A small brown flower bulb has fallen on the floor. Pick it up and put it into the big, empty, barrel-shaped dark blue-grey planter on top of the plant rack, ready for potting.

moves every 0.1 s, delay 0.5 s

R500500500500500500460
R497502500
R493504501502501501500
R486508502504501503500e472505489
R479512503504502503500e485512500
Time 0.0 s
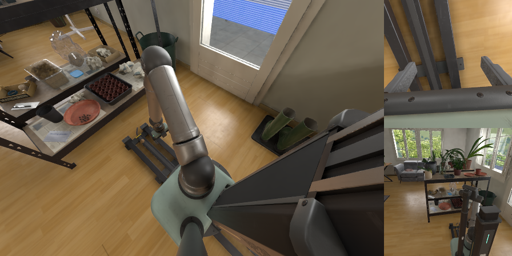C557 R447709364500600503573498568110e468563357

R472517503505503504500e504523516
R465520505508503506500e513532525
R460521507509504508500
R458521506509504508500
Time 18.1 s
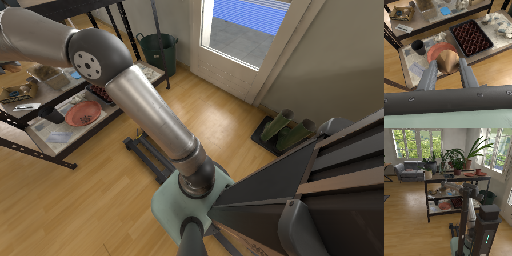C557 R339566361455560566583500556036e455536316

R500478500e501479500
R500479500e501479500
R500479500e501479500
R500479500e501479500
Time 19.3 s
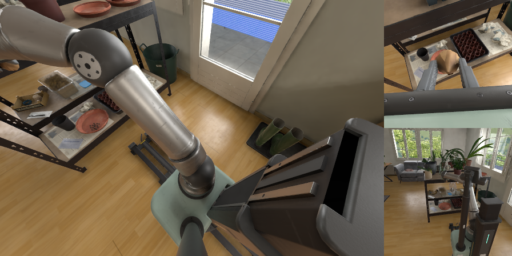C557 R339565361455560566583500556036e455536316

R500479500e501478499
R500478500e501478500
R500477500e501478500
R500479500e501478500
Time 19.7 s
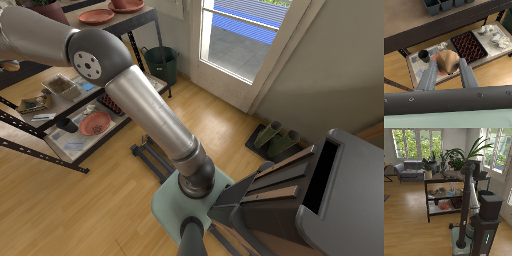C557 R339565361455560566583500556036e455536316

R500479500e501479500
R500480500e501479500
R500479500e501479500
R500479500e501479500
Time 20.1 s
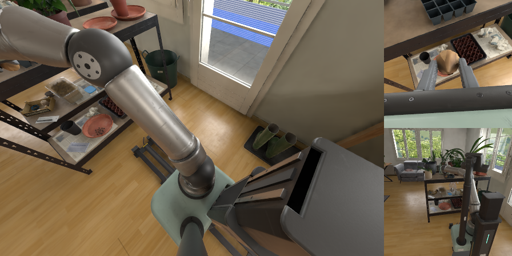C557 R339565361455560566583500556036e455536315

R500479500e501479500
R500479500e501479500
R500479500e501479500
R500479500e501479500
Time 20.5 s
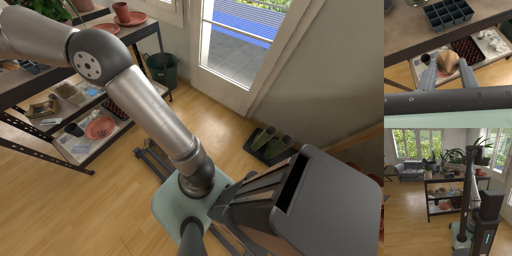C557 R339565361455560566583500556036e455536315

R500478500e500479500
R500478500e501479500
R500480500e501479500
R500480500e501479500
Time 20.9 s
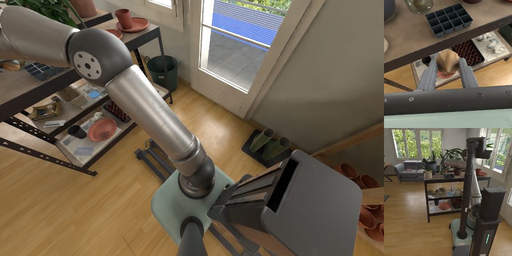C557 R339565361455560566583500556036e455536316

R500479500e501479500
R500478500e501479499
R500480500e501479499
R500482500e501479500
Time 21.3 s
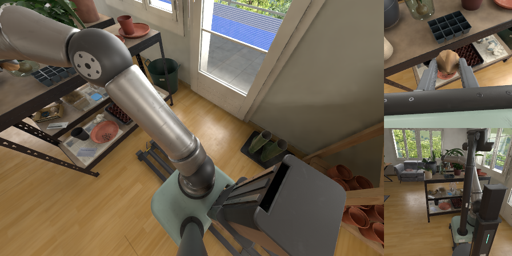C557 R339565361455560566583500556036e455536316

R499485500e501479501
R499489500e501485501
R500492500e501491500
R500495500
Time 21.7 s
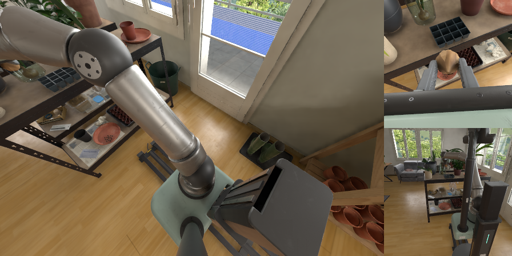C557 R339565361455560566583500556036e455536315

hold
hold
hold
hold
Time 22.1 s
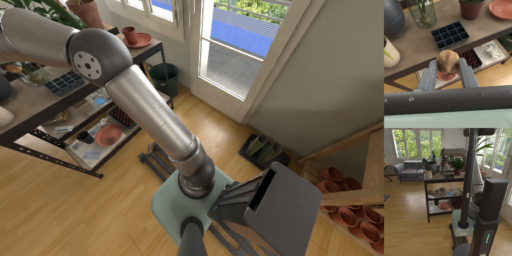C557 R339567361455560566583500556036e455536316

B502500501
B508500503
B516500506
B524500508
B532500511
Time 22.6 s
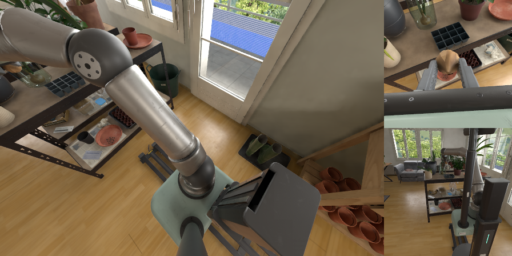C557 R339567361455560566583500556036e455536316

B538500513
B544499516
B549498518
B555497520
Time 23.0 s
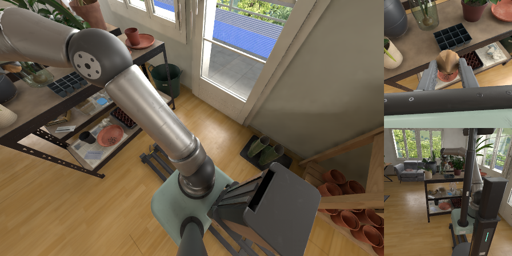C557 R339567361455560566583500556036e456536315

B559496521
B562496522
B565494523
B567492524
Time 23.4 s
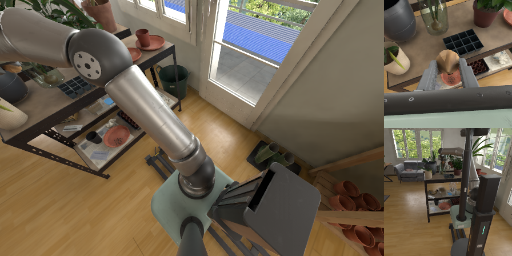C557 R339567361455560566583500556036e457536314

B568491525
B568490525
R501499500 B567489525
B565488524
